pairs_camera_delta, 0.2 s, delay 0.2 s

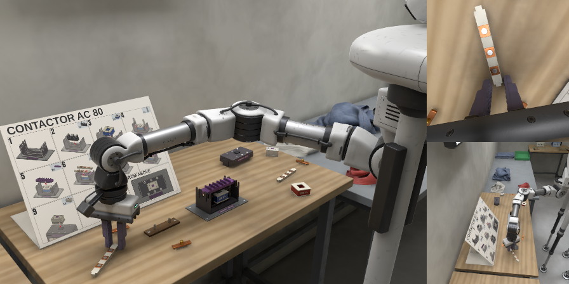R -229 235 984, -3 93 37, -97 -11 21, 21. Base. Camera 1465, 2 -93 -37

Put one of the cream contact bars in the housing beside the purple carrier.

position x=+0 y=-9 z=-4 grip=-13 | base forward=+0 left=+0 turn_left=+0.0
